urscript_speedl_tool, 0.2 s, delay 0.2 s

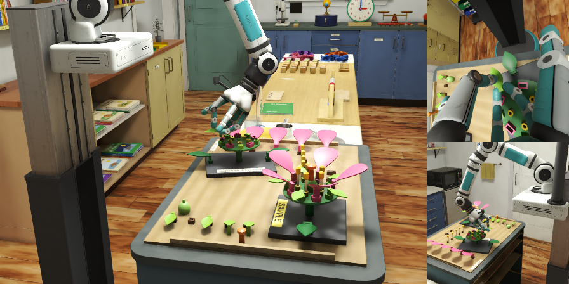R 2 481 1518, -61 78 -16, 76 63 18, 17, tips 0 -15 145, 102 -33 138, 12 13 146, -11 13 146, -102 -33 138. Base. Camera 634, -1 33 94, 100 3 0

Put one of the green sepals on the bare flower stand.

speedl(in_tool([-0.005, 0.016, 0.023, -0.01, -0.04, -0.02]), a=5)
rq_move(233)
set_thumb([0.000, 0.000, 0.000])
set_index([0.000, 0.000, 0.000])
set_middle([0.000, 0.000, 0.000])
set_ring([0.000, 0.000, 0.000])
set_little([0.000, 0.000, 0.000])
set_base([0.000, 0.000, 0.00])
